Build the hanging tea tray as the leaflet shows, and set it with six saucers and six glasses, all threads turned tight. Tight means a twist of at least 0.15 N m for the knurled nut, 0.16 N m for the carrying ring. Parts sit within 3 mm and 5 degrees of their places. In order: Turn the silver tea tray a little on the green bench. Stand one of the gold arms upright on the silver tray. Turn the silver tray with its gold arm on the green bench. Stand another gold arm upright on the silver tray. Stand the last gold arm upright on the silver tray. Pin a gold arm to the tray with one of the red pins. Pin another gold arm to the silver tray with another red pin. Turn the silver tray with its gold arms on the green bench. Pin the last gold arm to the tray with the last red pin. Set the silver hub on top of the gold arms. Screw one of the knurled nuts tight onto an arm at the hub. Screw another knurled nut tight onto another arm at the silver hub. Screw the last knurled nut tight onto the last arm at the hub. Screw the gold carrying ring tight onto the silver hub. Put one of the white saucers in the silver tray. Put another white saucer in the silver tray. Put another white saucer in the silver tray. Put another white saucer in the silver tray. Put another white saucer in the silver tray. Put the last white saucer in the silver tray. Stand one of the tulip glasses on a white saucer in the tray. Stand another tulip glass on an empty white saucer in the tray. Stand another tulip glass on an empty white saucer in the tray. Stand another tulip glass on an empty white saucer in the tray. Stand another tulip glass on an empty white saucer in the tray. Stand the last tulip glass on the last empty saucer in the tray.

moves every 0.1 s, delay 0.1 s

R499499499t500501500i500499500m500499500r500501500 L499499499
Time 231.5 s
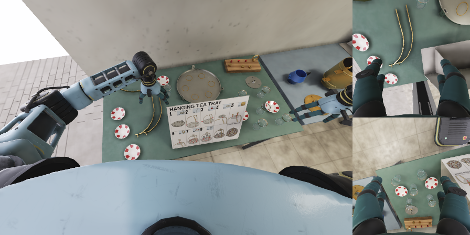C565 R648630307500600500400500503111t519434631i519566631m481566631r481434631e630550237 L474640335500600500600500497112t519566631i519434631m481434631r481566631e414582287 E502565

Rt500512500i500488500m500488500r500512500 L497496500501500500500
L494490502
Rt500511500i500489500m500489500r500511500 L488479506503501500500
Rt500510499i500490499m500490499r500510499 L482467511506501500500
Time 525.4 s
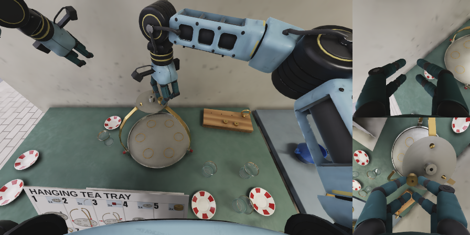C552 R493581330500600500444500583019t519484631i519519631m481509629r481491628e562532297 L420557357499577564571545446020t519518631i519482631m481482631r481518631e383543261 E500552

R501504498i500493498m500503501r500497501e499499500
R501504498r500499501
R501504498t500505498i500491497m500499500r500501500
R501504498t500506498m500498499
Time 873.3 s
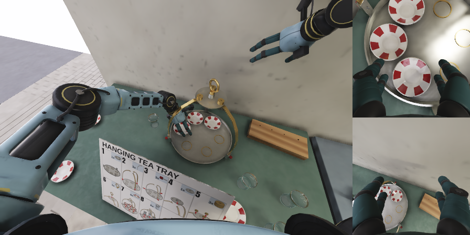C552 R584557359499577564600500501108t519438631i519562631m481562631r481438631e621531258 L514648347542591505512500401108t518562631i519438631m481442631r481558631e441560298 E500552

L485472514
L483473517e494490500
L482473518e495490500
L480473518
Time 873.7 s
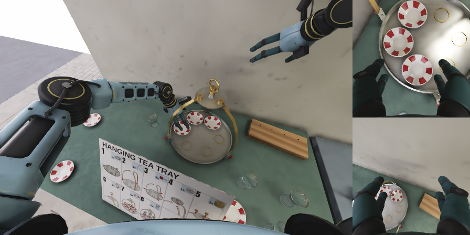C552 R584557359499577564600500501108t519438631i519562631m481562631r481438631e621531258 L509638352542591505512500401108t518562631i519438631m481442631r481558631e438556298 E500552

L478472516
L472468509
L466463502500499500500
L457456492
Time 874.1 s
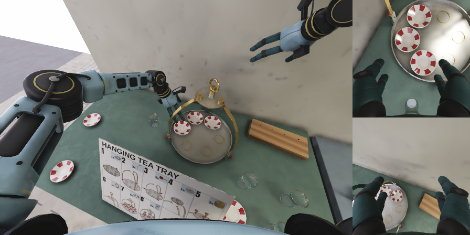C552 R584557359499577564600500501108t519438631i519562631m481562631r481438631e621531257 L502629357542591505512500401108t518562631i519438631m481442631r481558631e434552298 E500552

L450451485500498500500
L445448480500497499500e445464476
L442446479500495499500
L440445480500493499500
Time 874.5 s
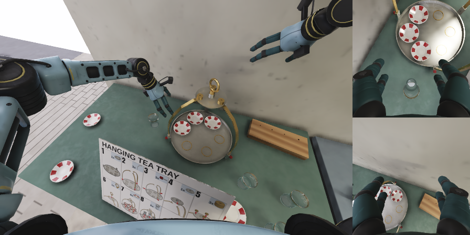C552 R584557359499577564600500501108t519438631i519562631m481562631r481438631e621531257 L488614354542590507515501401108t518562631i519438631m481442631r481558631e418541293 E500552

L438445482500491499500
L437445486501488499500
L437445488501485498500
L437446492502479497500e462488455
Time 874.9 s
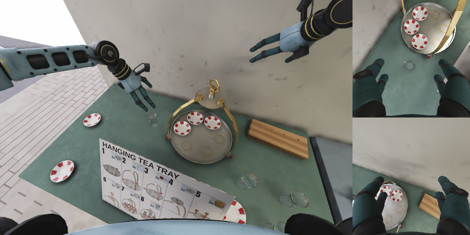C552 R584558359499577564600500501108t519438631i519562631m481562631r481438631e621531258 L468596349543590513524502403108t518562631i519438631m481442631r481558631e401533280 E500552

L436446495503474497500e466491454
L437448499504468496500e471494456
L439450502505463495500e474503460
L443454506505458495500e479506465
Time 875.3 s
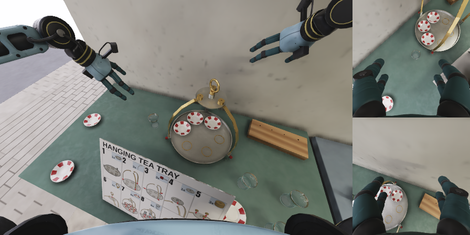C552 R584558359499577564600500501108t519438631i519562631m481562631r481438631e621531258 L448579347541587527549504413108t518562631i519438631m481442631r481558631e389530265 E500552

L448458510506454494500e486504474
L454464513507452494500
L461469515507452494500e496499490
L469476515507455495500e500497498
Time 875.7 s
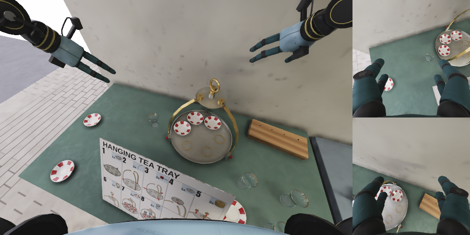C552 R584557359499577564600500501108t519438631i519562631m481562631r481438631e621531258 L430565351528583549584504446108t518562631i519438631m481442631r481558631e383531255 E500552

L476481515506459496500
L483487513505468497500
L490491509504477498500
L494495505503487499500
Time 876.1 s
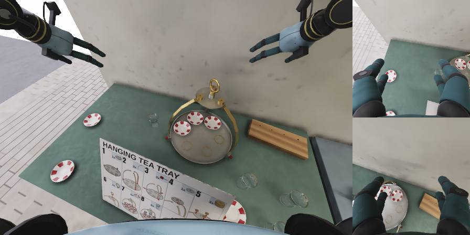C552 R584558359499577564600500501108t519438631i519562631m481562631r481438631e621531258 L421559356506578562599501489108t518562631i519438631m481442631r481558631e383530255 E500552

hold
L499499500
L500499499501499500500
hold
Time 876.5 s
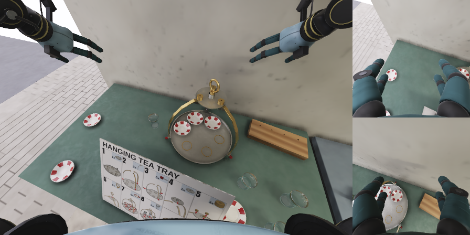C552 R584558359499577564600500501108t519438631i519562631m481562631r481438631e621531258 L419557357499577564600500501108t518562631i519438631m481442631r481558631e384529255 E500552

hold
hold
B499499496
B497497484
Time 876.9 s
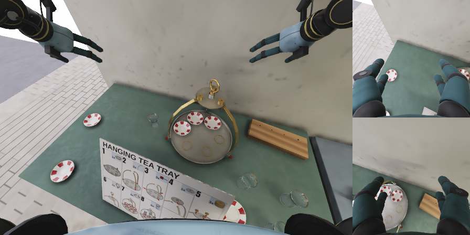C552 R584558359499577564600500501108t519438631i519562631m481562631r481438631e621531258 L419557357499576565600500501108t518562631i519438631m481442631r481558631e384529255 E500552

B494494467
B491491451
B488488439
B487487433
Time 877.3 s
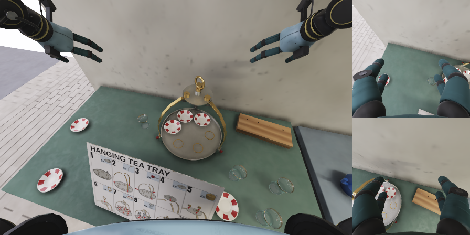C552 R585557359499577564600500501108t519438631i519562631m481562631r481438631e620531260 L419557357499576565600500501108t518562631i519438631m481442631r481558631e383529252 E500552

B487487432
B488488438
B490490448
B493493462
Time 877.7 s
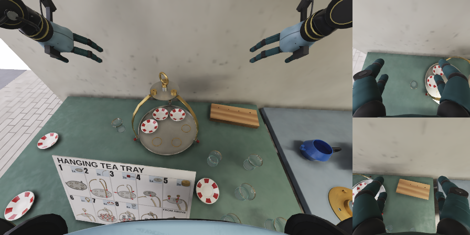C552 R584558359499577564600500501108t519438631i519562631m481562631r481438631e619531261 L419557357499576565600500501108t518562631i519438631m481442631r481558631e382529254 E500552

B497497479
hold
hold
hold
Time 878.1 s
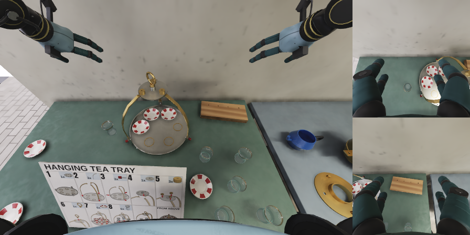C552 R584558359499577564600500501108t519438631i519562631m481562631r481438631e621531258 L419557358499576565600500501108t518562631i519438631m481442631r481558631e383529256 E500552

hold
hold
hold
hold
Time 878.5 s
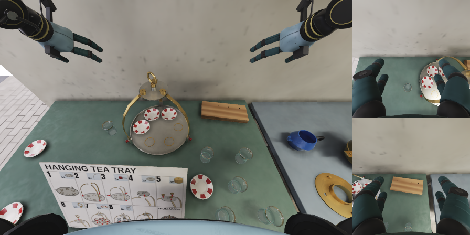C552 R584558359499577564600500501108t519438631i519562631m481562631r481438631e621531258 L419557357499576565600500501108t518562631i519438631m481442631r481558631e384529255 E500552

hold
R493501498499498499500
R485504497498495497500
R471509493495489494500
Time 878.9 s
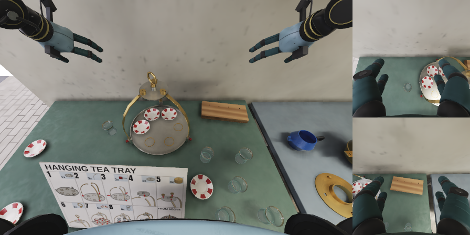C552 R583558359499577564600500502108t519438631i519562631m481562631r481438631e621531258 L419557357499576565600500501108t518562631i519438631m481442631r481558631e384529255 E500552

R458515490493483491500
R446523484490476489500
R439530478488469487500e483489522
R439536471486464486500e482491522
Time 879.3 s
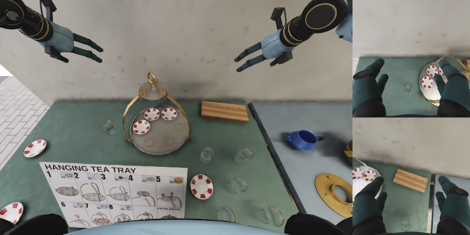C552 R572562356496581558598492518108t519438631i519562631m481562631r481438631e618529262 L419557357499576565600500501108t518562631i519438631m481442631r481558631e384529255 E500552

R441540465485460486500e482493522
R446542460485457487500
R451544457485455489500
R457545453485453491500
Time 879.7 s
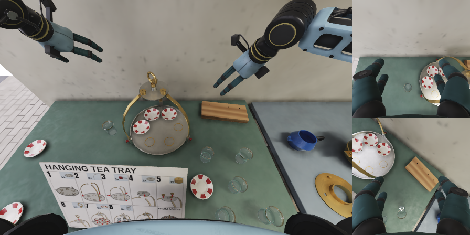C552 R551577344489592539575483563108t519438631i519562631m481562631r481438631e613526269 L419557357499576565600500501108t518562631i519438631m481442631r481558631e384529255 E500552

R461546451485453493500
R466547448486452496500e492513516
R470547446486452499500e494515514
R475547444486452502500
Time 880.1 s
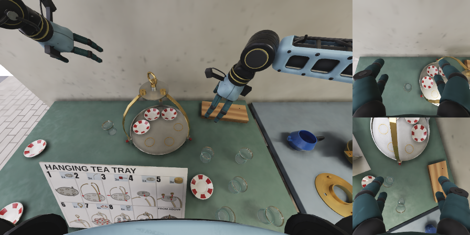C552 R538592328482597516531490594108t519438631i519562631m481562631r481438631e610529274 L419557357499576565600500501108t518562631i519438631m481442631r481558631e384529255 E500552

R479547442487452505500
R483548440487452507500
R486548439488453510500
R489548437489453513500e501531507
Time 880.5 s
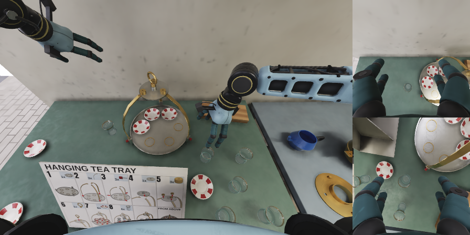C552 R531607309477597490478505597108t519438631i519562631m481562631r481438631e609536278 L419557357499576565600500501108t518562631i519438631m481442631r481558631e384529255 E500552

R492547436489455516500e501531505
R496546436489457517500
R499546438490460518500
R501545446492466517500
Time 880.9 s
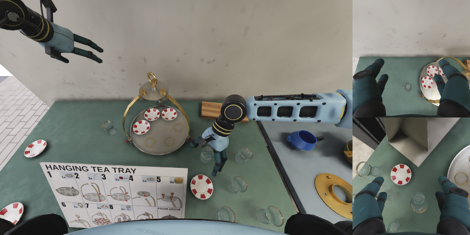C552 R528623288473590465433508574108t519438631i519562631m481562631r481438631e610546280 L419558357499576565600500501108t518562631i519438631m481442631r481558631e384529255 E500552

R502543455493474514500
R501538468496483510500
R500532479497490506500
R499524488e494511505
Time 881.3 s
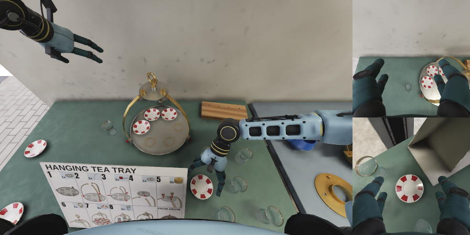C552 R529637274472583451414501551108t519438631i519562631m481562631r481438631e610557280 L419558357499576565600500501108t518562631i519438631m481442631r481558631e384529255 E500552

R499517493
R500510497
hold
hold
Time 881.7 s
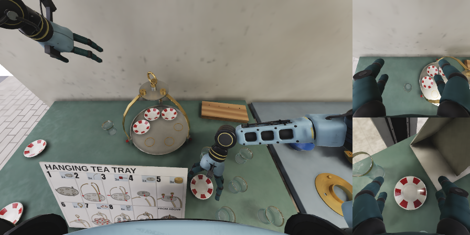C552 R528642272472582449413500548108t519438631i519562631m481562631r481438631e608560281 L419557357499576565600500501108t518562631i519438631m481442631r481558631e384529255 E500552

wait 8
R501500499
hold
hold
R501502499
R501505499
R501510498
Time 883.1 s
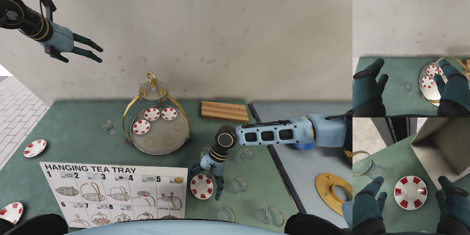C552 R529642272472582450413500549108t519438631i519562631m481562631r481438631e608560281 L419557357499576565600500501108t518562631i519438631m481442631r481558631e384529255 E500552

R501514497501500500500
R500518496
R500520496
R499519496
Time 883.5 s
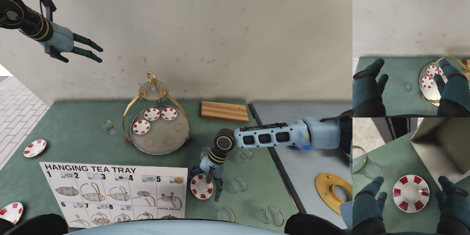C552 R529647272472582450413500549108t519438631i519562631m481562631r481438631e607562282 L419557357499576565600500501108t518562631i519438631m481442631r481558631e384529255 E500552

R499517496
R499513497
R500509497
hold
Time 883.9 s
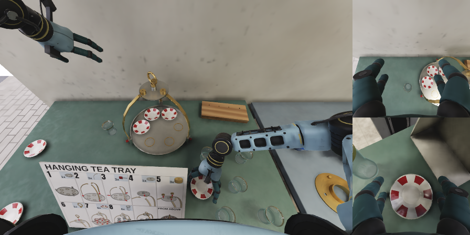C552 R528652271472582450413500549108t519438631i519562631m481562631r481438631e606565283 L419557357499576565600500501108t518562631i519438631m481442631r481558631e384529255 E500552

hold
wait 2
Rm500495500r500505500
Rm500484504r500516504
Rm500484503r500516503
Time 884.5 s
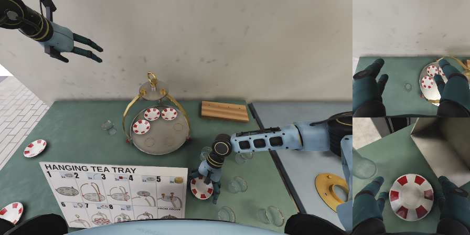C552 R528653270472582450413500549108t519438631i519562631m481559632r481440632e605566283 L419557357499576565600500501108t518562631i519438631m481442631r481558631e384529255 E500552

Rm500484502r500516502
Rm500483502r500517502
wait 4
R500497499
R500493499
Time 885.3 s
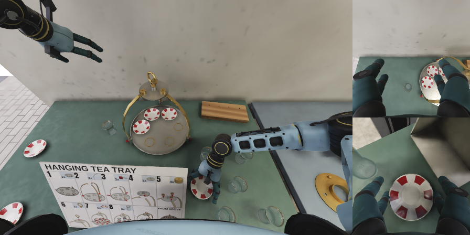C552 R528653270472582450413500549108t519438631i519562631m481553633r481447633e605566283 L419557357499576565600500501108t518562631i519438631m481442631r481558631e384529255 E500552

R500486499
R500479498
R500472498e506484498
R500467499
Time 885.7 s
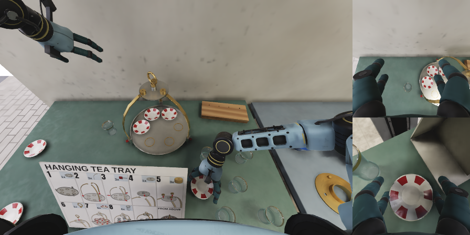C552 R528649270472582450413500549108t519438631i519562631m481553633r481447633e607564282 L419557357499576565600500501108t518562631i519438631m481442631r481558631e384529255 E500552

R502463504499502500500
R507460509499504499500
R514455516499508498500
R521451523499511497500
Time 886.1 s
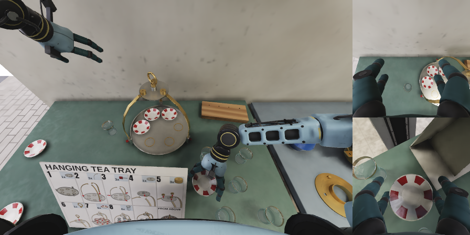C552 R529639271471582451414500550108t519438631i519562631m481553633r481447633e610558280 L419557357499576565600500501108t518562631i519438631m481442631r481558631e384529255 E500552

R529445529499514497500
R534441532499517496500e525477465
R538439534499519496500e523479463
R538439536499521497500e520482464
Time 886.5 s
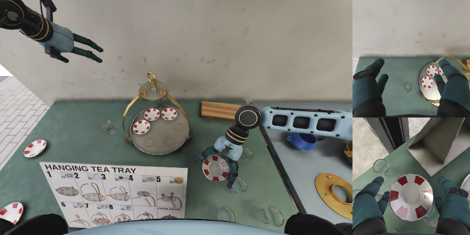C552 R537622280467583455422503562108t519438631i519562631m481553633r481447633e618551270 L419557357499576565600500501108t518562631i519438631m481442631r481558631e384529255 E500552

R535442541500523498500
R531448546500524498500
R523460554500525499500
R514475560501526500500
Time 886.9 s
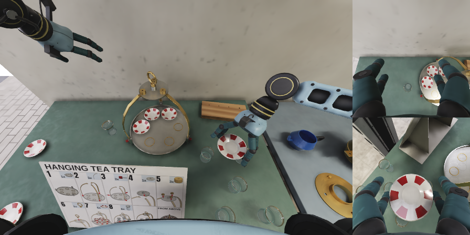C552 R549601296459584466443505582108t519438631i519562631m481553633r481447633e624546260 L419557358499576565600500501108t518562631i519438631m481442631r481558631e384529255 E500552

R502493565501525501500
R491510568502524501500
R482526566502521501500e476501540
R475536563503518501500e471504543
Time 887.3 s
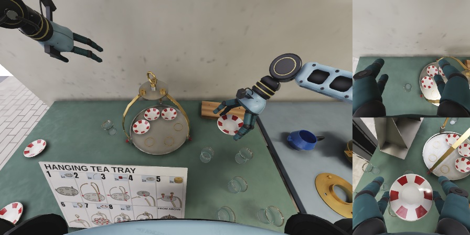C552 R550598314451584477464505593108t519438631i519562631m481553633r481447633e621544265 L419557358499576565600500501108t518562631i519438631m481442631r481558631e384529255 E500552

R470544559503516502500e467510544
R467549555503514502500e463515543
R465552552503513502500
R464554550503511502500
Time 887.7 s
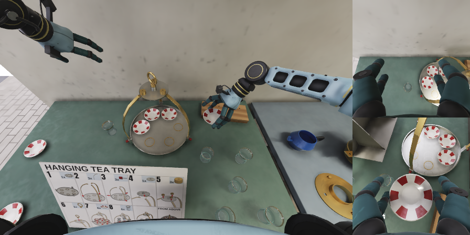C552 R539613336446583487482503598108t519438631i519562631m481553633r481447633e611547279 L419557357499576565600500501108t518562631i519438631m481442631r481558631e384529255 E500552

R463553545503510501500
R463551539503508501500
R463545529503507501500
R463538518
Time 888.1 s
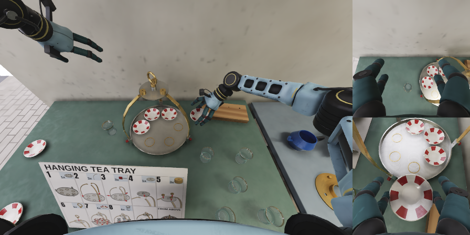C552 R527630351444582494492502600108t519438631i519562631m481553633r481447633e596556290 L419557357499576565600500501108t518562631i519438631m481442631r481558631e384529255 E500552

R463529507502504501500
R464523498e473511508
R464518492e478508506
R465516490e479506505
